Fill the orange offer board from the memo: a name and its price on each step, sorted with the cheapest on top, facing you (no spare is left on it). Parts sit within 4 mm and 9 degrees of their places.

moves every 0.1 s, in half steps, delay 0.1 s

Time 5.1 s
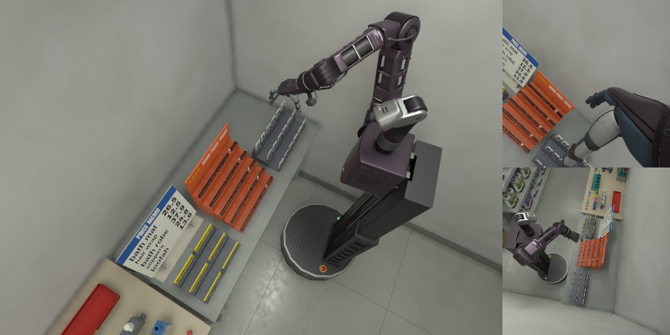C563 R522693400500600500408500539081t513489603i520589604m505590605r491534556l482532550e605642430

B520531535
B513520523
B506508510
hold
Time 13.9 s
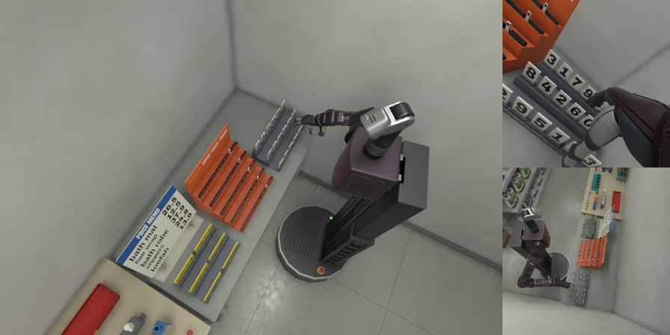C563 R567822468488599507413486548081t513489603i520589604m505590605r491534556l482532550e652759436

hold
hold
hold
hold
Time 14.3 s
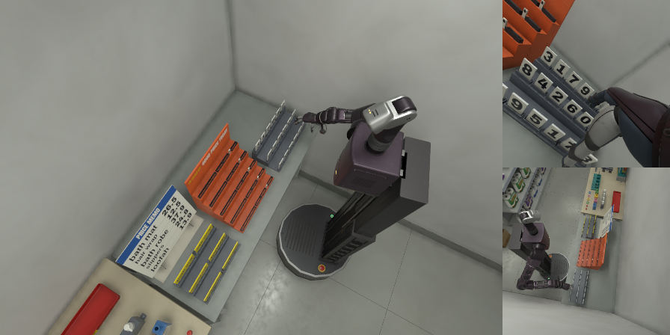C563 R567821469488599507413486548081t513489603i520589604m505590605r491534556l482532550e654759439

R504504508
hold
hold
hold
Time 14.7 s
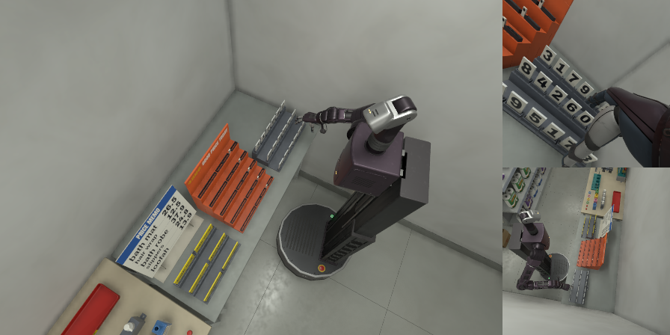C563 R568822470488599507413486548081t513489603i520589604m505590605r491534556l482532550e654759439

hold
hold
R503510516t500510501i500487501m500489500
R507522536t500512501i500485501m500488500
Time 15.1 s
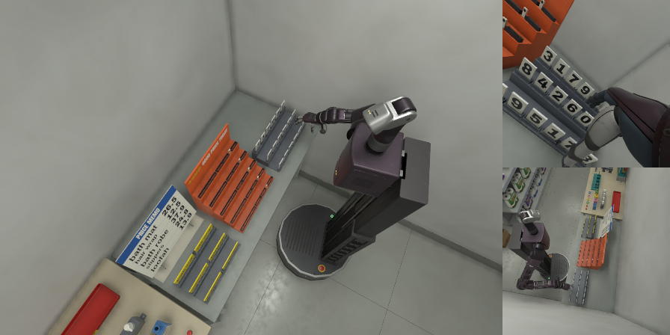C563 R568822470488599507413486548081t513490603i520588604m505589605r491534556l482532550e654759439

R512538559t500513501i500487500m500488500
R516548573t500512500i500489500m500488500
R519554582t500512500i500488500m500488500
R520556587t500512500i500488500m500488500
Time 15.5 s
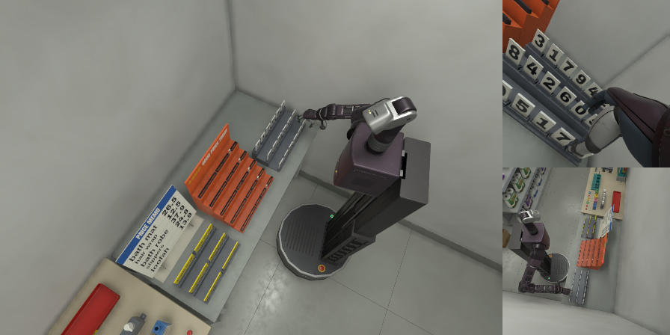C563 R571830483487599507413486548052t513506605i520570605m505572605r491534556l482532550e651757446

R519556582t500511500i500495500m500488500
R516554573t500508500i500495500m500495500
R510546546t500503500m500495500
R504536520i500499500m500499500
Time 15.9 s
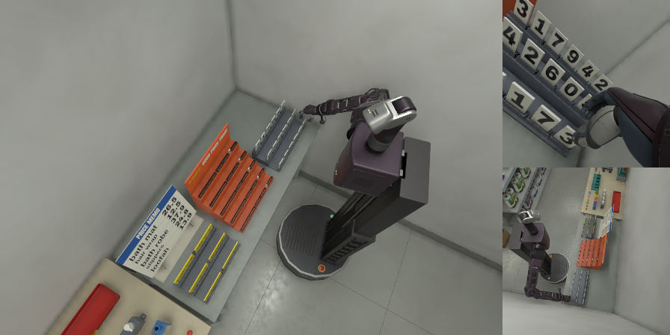C563 R575842499487599507413486548030t513518605i520560606m505561605r491534556l482532550e640754459

R502522501t500506499i500496499m500495499r500500499l501500499
Rt500501500i500499500m500499500r501500500l501500500
Rt500501500
R499500497
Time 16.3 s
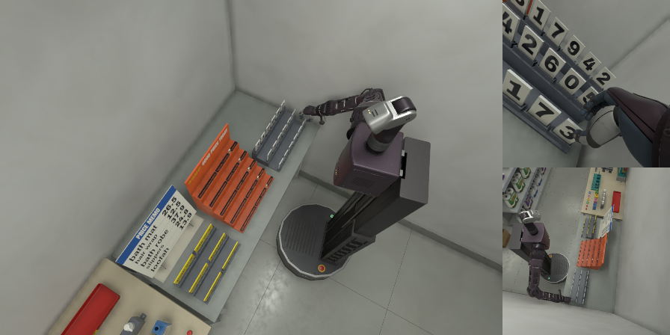C563 R575846500487599507413486548024t513521604i520558605m505558605r492534555l482532550e635755460

Rr499500500
Rr499500500
R499508497t500505500i500495500m500495500
R499522497
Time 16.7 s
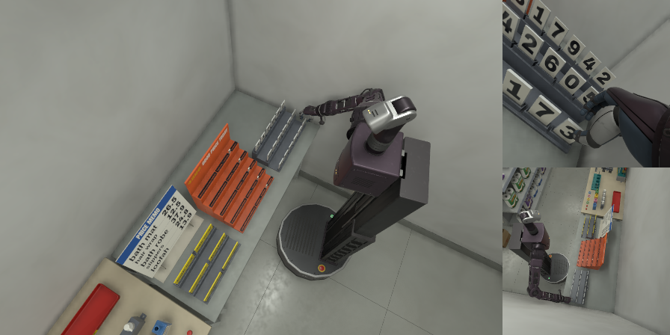C563 R575846500488599507413486548024t513521605i520557606m505557605r491534555l482532550e635756460

R499536497498502499500t500505500i500494500m500494500
R499542497t500505500i500494500m500494500
R499534497t500504500i500494500m500495500
Rt500505500i500494500m500494500
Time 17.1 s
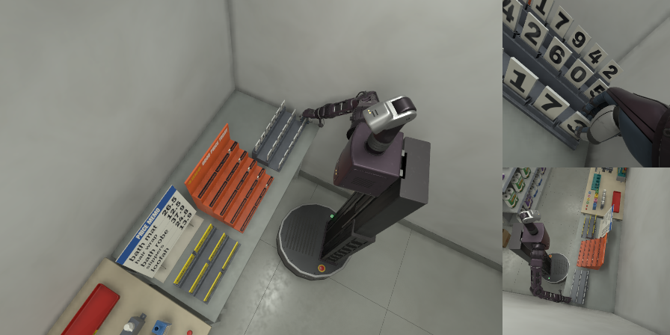C563 R575854500488599506414486549011t513527605i520551606m505550606r491534555l482532550e630759460

Rt500505500i500494500m500494500
Rt500505500i500494500m500494500
R499500497t500502499m500497499
Rt500506498i499497498m500498498r500500499l500500499
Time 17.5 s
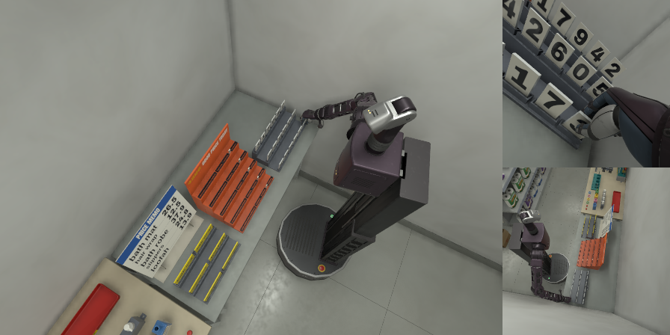C563 R575855500488599506414486549002t513530605i521545606m505545606r491534555l482532550e628761460

Rt501511496i498496497m500496497r500500497l500500498
Rl501500498
Ri499495498l501500498
Rr500500498l501500498
